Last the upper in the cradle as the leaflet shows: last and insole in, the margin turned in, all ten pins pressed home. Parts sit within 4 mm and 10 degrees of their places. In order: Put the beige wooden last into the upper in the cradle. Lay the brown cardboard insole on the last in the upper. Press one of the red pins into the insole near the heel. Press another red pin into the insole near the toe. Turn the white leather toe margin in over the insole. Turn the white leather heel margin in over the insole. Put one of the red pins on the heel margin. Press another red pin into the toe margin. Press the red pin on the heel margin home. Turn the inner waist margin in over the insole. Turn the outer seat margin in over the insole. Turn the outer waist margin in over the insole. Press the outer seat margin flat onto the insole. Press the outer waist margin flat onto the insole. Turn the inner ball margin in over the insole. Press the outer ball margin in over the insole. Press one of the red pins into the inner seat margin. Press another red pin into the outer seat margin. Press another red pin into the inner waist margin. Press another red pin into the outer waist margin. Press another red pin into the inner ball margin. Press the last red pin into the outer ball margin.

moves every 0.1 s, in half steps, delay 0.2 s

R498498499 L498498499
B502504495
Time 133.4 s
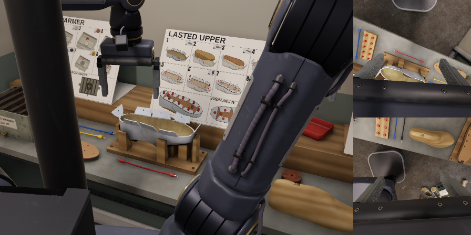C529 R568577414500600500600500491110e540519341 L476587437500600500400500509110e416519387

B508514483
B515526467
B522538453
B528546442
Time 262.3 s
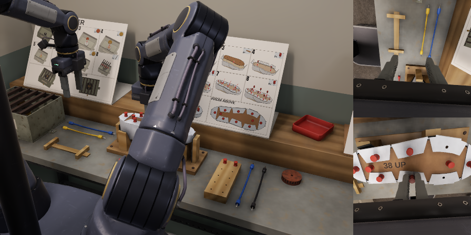C529 R484638489500600500592500460011e514545425 L418621513500600500540500592054e386528451

hold
hold
hold
R500506497
R500496497
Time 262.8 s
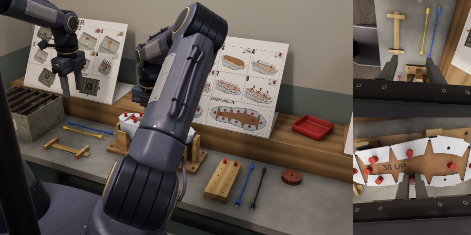C529 R484639489500600501592500460011e514546425 L419621513500600500540500592054e386528451

R500494497
hold
R499494496
hold
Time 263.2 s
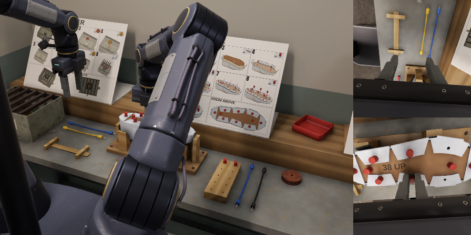C529 R484639490500600500592500460011e514546425 L419621513500600500540500592054e386528451

R500494497500500500511
hold
hold
hold
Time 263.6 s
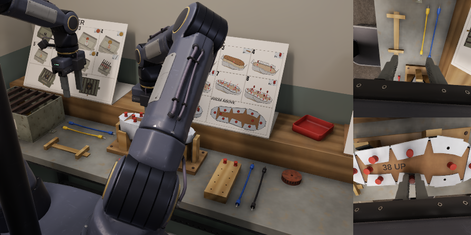C529 R484638489500600500592500460016e514545425 L419621513500600500540500592054e385528450

R500500497
R500490497
R500472497
R521460492
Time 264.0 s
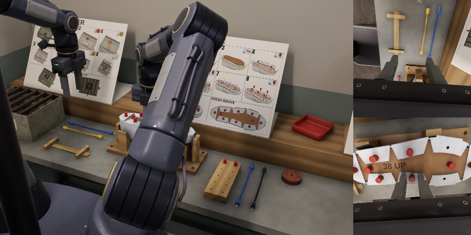C529 R484637489500600500592500460022e514545425 L419621513500600500540500592054e386528451

R553464484
R584476476
R603488472e554494458
R611498469e557498459
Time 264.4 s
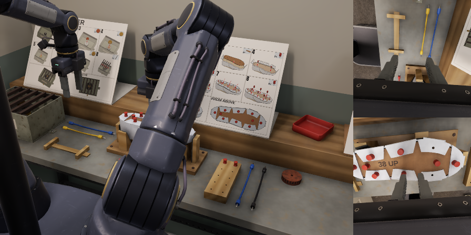C529 R494630487500600500592500460022e519541419 L418621513500600500540500592054e386528451

R611500469
R608502468
R606506469
R600524471
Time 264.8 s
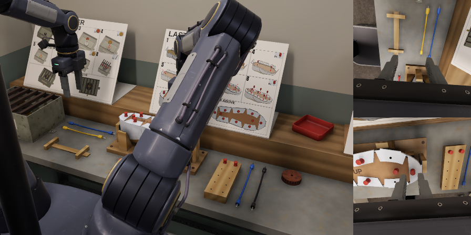C529 R517630480500600500592500460022e529540409 L419621513500600500540500592054e386528451

R593546475
R576572479
R559586482
R536580489
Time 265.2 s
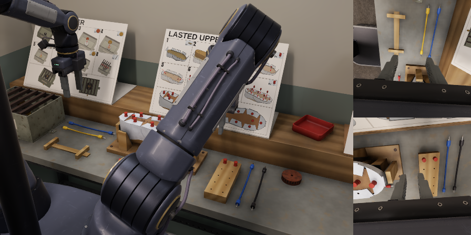C529 R536640475500600500592500460022e537544406 L419621513500600500540500592054e386528451

R517558493e521532515
R505532496
R499512498
R499500498
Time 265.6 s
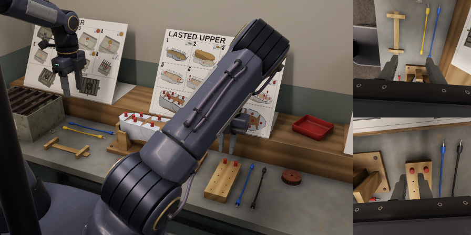C529 R541653474500600500592500460022e541550409 L419621513500600500540500592054e386528451

hold
hold
R499504498
R499512498
R499522498
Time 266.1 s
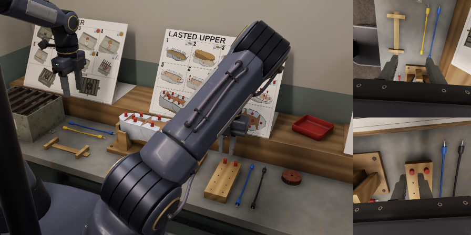C529 R541654474500600500592500460022e541550409 L419621513500600500540500592054e386528451

R499532498
R499532498
R499526498
R499514498
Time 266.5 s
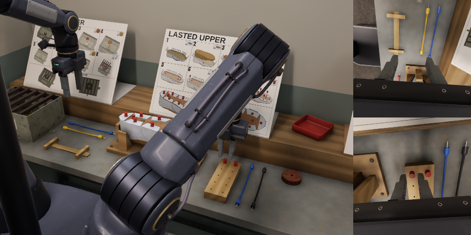C529 R541659474500600500592500460022e542553411 L419621513500600500540500592054e386528451

R500504497
hold
R500500497500500500478
R500498500
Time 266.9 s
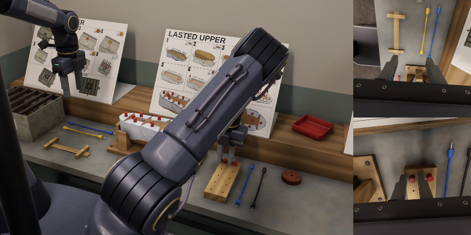C529 R541662474500600500592500460022e542554412 L419621513500600500540500592054e386528451

hold
hold
hold
hold
hold
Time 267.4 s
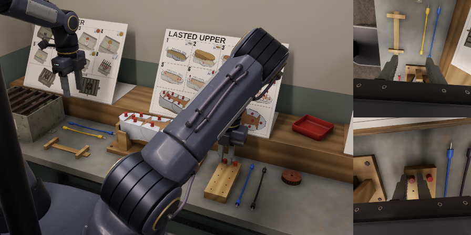C529 R541662474500600500592500460011e542554412 L419621513500600500540500592054e386528451

hold
R499484498
R499466498
R496438501
R490416503
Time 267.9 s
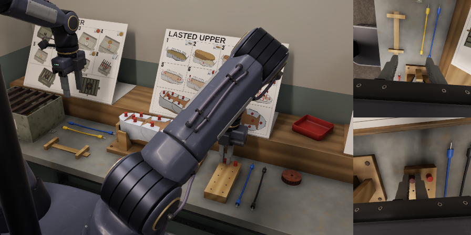C529 R541660474500600500592500460011e541553411 L419621513500600500540500592054e386528451

R480404510
R469404515
R458410521
R447418526
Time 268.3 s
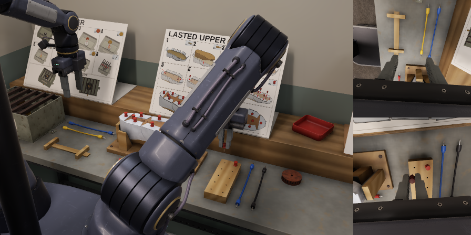C529 R538643475500600500592500460011e537544406 L419621513500600500540500592054e386528451

R434436535e473492520
R422458542e470504534
R414482545e466512545
R409496549e462516553
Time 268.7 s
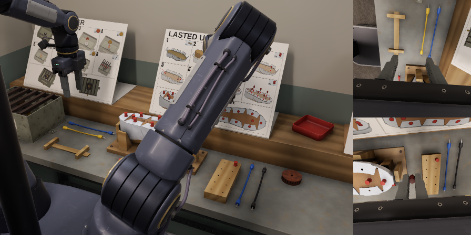C529 R524627483500600500592500460011e531542410 L419621513500600500540500592054e386528451

R414508545e462520553
R427518539
R453526524
R481528509
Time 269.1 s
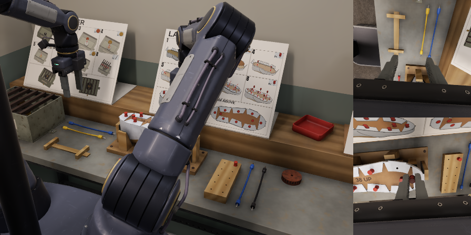C529 R508627492500600499592500460011e523545420 L419621513500600500540500592054e386528451

R497520500
hold
hold
hold
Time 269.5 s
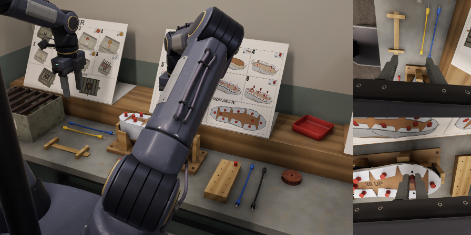C529 R504632495500600500592500460011e522547423 L419621513500600500540500592054e386528450

R500506497
R500516497
R500522497
R499520498
R499512498
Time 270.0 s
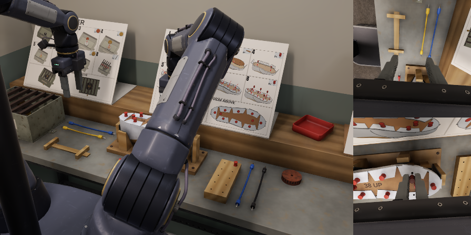C529 R504635495500600500592500460011e522548423 L419621513500600500540500592054e386528450

R500504497
R500500497
hold
R500502497
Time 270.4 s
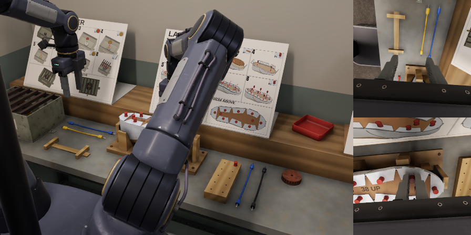C529 R504637495500600500592500460011e522549424 L419621513500600500540500592054e386528450

R500516497
R500530497
R499524498
R499522496
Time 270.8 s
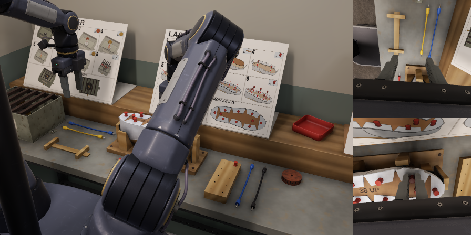C529 R504639495500600500592500460011e522549425 L419621513500600500540500592054e386528451

hold
hold
R499506496
R498496494
R499494496
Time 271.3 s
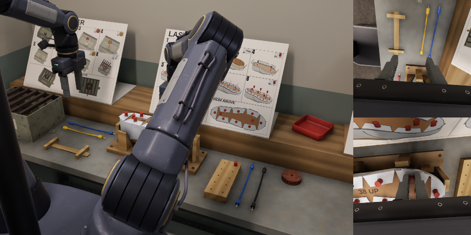C529 R504639495500600501592500460011e522550425 L419621513500600500540500592054e386528451

hold
hold
hold
R499496496500500500511
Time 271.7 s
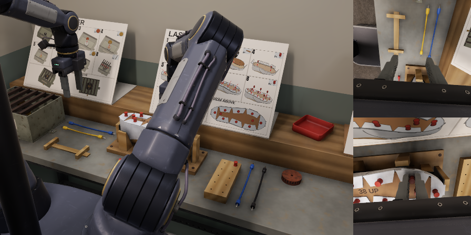C529 R504639495500600500592500460011e522549424 L419621513500600500540500592054e385528450

hold
hold
hold
hold
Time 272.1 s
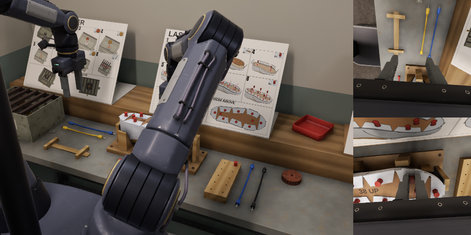C529 R504639495500600500592500460021e522549424 L419621513500600500540500592054e385528450

hold
R500496500
R500484500
R502472496
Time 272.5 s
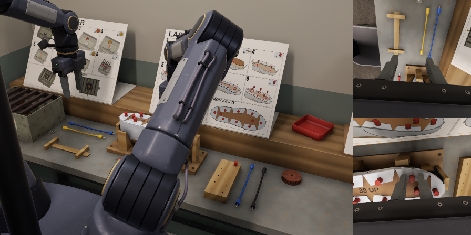C529 R504638495500600500592500460022e522549424 L419621513500600500540500592054e386528450

R518460487
R540458476
R566472465
R581490456e544490455
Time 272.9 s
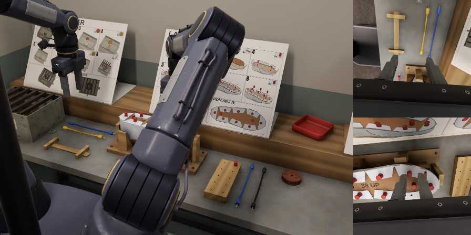C529 R508631493500600500592500460022e523545420 L418621513500600500540500592054e386528450

R588502451
R590508450
R586520452
R583532454
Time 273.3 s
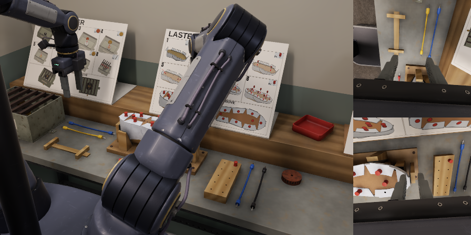C529 R528632482500600500592500460022e532543410 L419621513500600500540500592054e386528450

R575546457
R571558461
R560568466
R547568473
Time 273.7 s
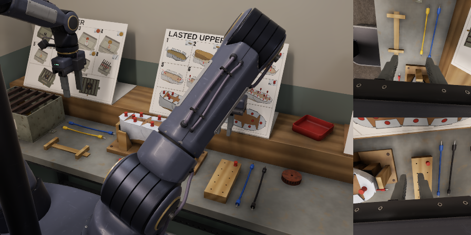C529 R542641474500600500592500460022e539545405 L419621513500600500540500592054e386528450

R529556482
R511540492
R500518497
hold
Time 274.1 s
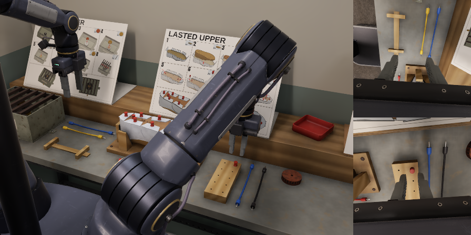C529 R549653470500600500592500460022e543550405 L419621513500600500540500592054e386528450

R499498498
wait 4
R497498500
hold
hold
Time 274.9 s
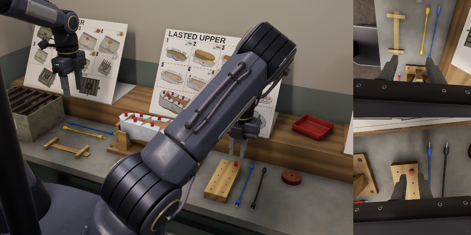C529 R549653470500600500592500460022e543550406 L419621513500600500540500592054e386528450

hold
R499508498
R499516498
R499528498
R499532498e513522511
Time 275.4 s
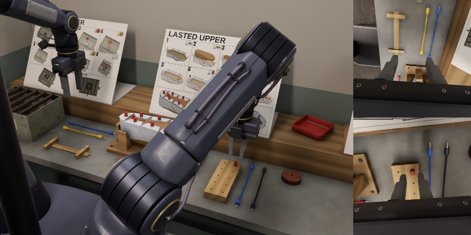C529 R549655470500600500592500460022e543551407 L419621513500600500540500592054e386528450

R500530497
R502522499
hold
R499502498
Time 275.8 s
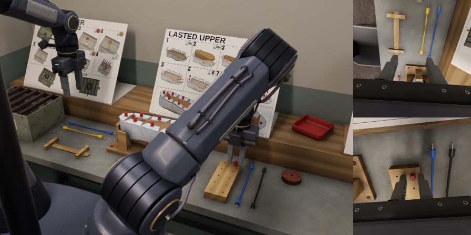C529 R549661470500600500592500460022e545555408 L419621513500600500540500592054e386528451

hold
R499498498500498500478
hold
R499498498500500500500
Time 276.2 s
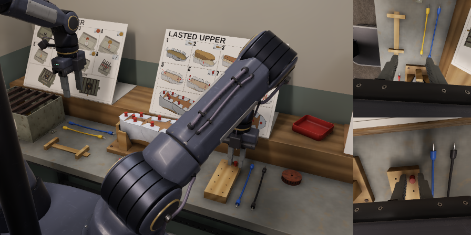C529 R549662470500600500592500461022e545555409 L419621513500600500540500592054e386528451

hold
hold
hold
hold
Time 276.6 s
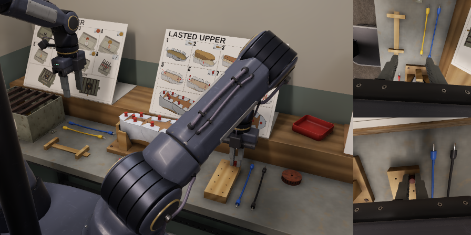C529 R549662470500600500592500461011e545555409 L419621513500600500540500592054e386528451

hold
R499482498
R497462500
R490432500
R480412503
R459406505
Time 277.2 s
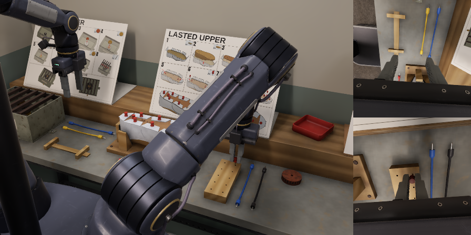C529 R548654471500600500592500461011e543551406 L419621513500600500540500592054e386528451

R440410509
R428416513
R423422514
R412438515
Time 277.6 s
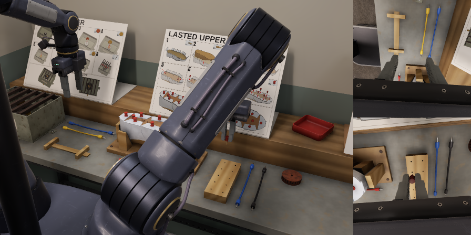C529 R537636473500600500592500461011e537541403 L419621513500600500540500592054e386528451

R403460516
R394478518e469496525
R394494518
R394506518
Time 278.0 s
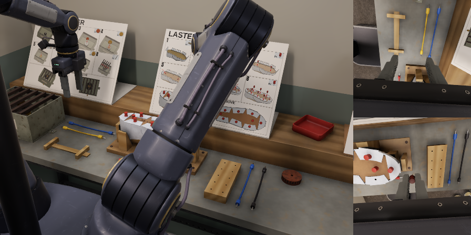C529 R517626477500600500592500461011e529537405 L419621513500600500540500592054e386528451

R403512516
R438522510
R475530503
R496522498
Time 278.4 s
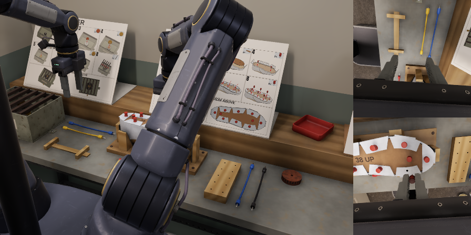C529 R498629481500600500592499461011e522538413 L418621513500600500540500592054e386528450

hold
hold
hold
hold
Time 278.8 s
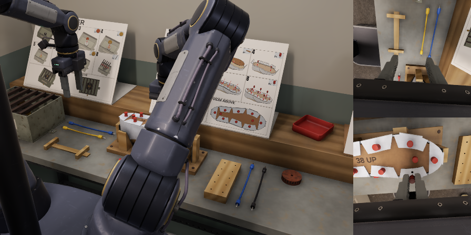C529 R498632481500600500592500461011e522539414 L419621513500600500540500592054e386528450

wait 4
R502508499
R502518499
R500522497
R499518498
R499510498
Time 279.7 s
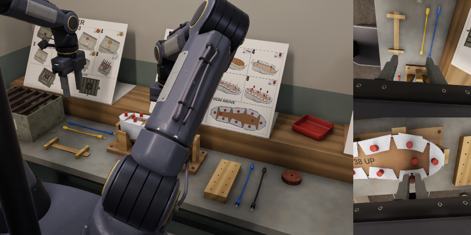C529 R498635481500600500592500461011e522540415 L419621513500600500540500592054e386528450

hold
R500500497
hold
R500502497
R500516497
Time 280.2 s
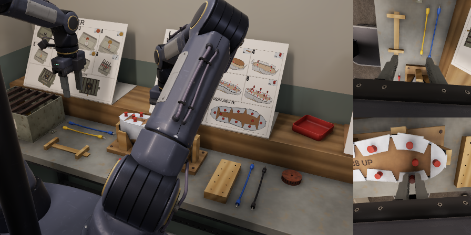C529 R498636481500600500592500461011e522541416 L419621513500600500540500592054e386528450

R500530497
R500524497
hold
hold
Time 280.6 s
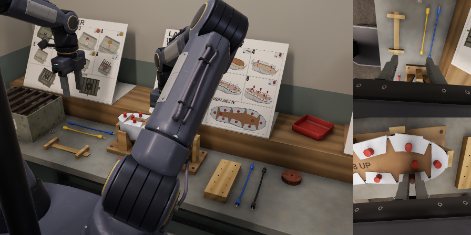C529 R498639481500600500592500461011e522542417 L419621513500600500540500592054e386528451

hold
R499506498
R499496498
R499494498
hold
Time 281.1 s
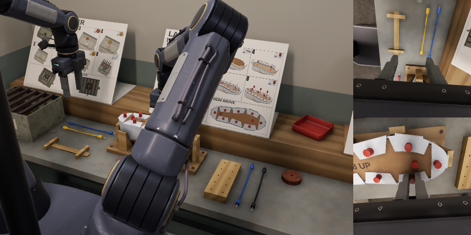C529 R498639481500600500592500461011e522542417 L419622513500600500540500592054e386528451

hold
hold
R498496497500500500511
hold
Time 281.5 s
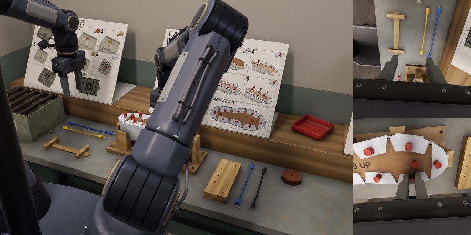C529 R498638481500600500592500461011e522542416 L419621513500600500540500592054e385528450

hold
R500498497
hold
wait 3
R500496497
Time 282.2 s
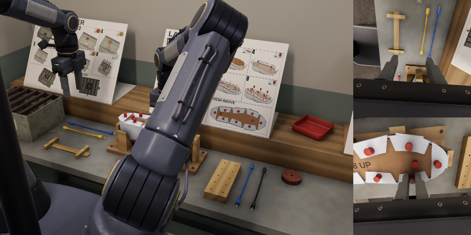C529 R498638481500600500592500461022e522541416 L419621513500600500540500592054e385528450

R500486500
R497470500
R491444501e499488486
R484424505500500500540
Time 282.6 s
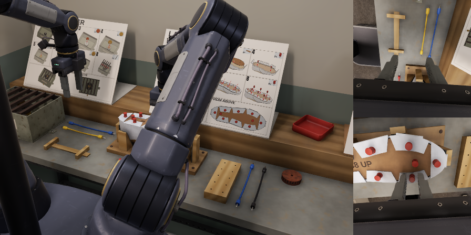C529 R498635481500600500592500461022e522540415 L419621513500600500540500592054e386528450

R472412513500500500540
R459412518500500500540
R454416519500500500540
R459422518500500500540
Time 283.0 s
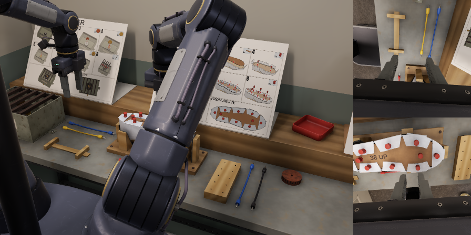C529 R492618484500600500592500461037e518537413 L419621513500600500540500592054e386528450

R469442512500500500540
R480462507500500500540
R493484500500500500539
hold
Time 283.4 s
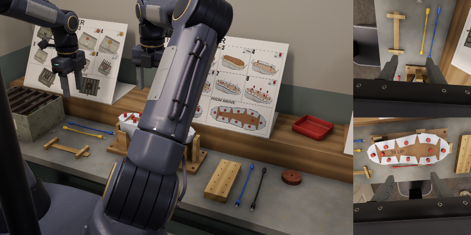C529 R485606487500600500592500461086e513536414 L418621513500600500540500592054e386528450

hold
hold
hold
hold
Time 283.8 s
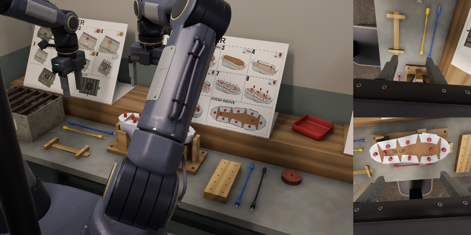C529 R485605487500600500592500461110e513535414 L419621513500600500540500592054e386528450

hold
hold
hold
hold
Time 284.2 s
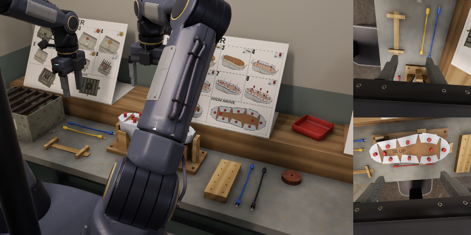C529 R485605487500600500592500461110e513535414 L419621513500600500540500592054e386528450

hold
hold
hold
hold
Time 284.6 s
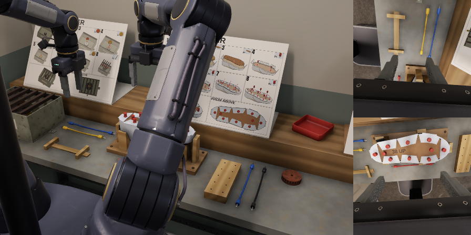C529 R485605487500600500592500461110e513535414 L419621513500600500540500592054e386528450

done
